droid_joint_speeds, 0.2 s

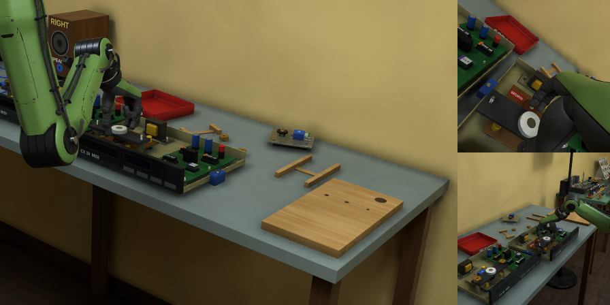R joints -6 15 125 -85 25, 429 -243 65, 0 -1 -100, 95 -32 0, 58, tips 15 10 124, 24 83 125, 7 83 125, -10 40 66. Torso joints 749. Base. Camera -1130 -915 682, 90 23 -37, 28 -96 8

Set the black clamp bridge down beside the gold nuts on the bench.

[-0.07, 0.01, -0.08, 0.17, 0.03, 0.40, 0.000, 0.000, 0.000, 0.000, 0.000, 0.000, 0.000, 0.000, 0.000, 0.000, 0.000, 0.000, 0.000, 0.000, 0.000, 0.00]
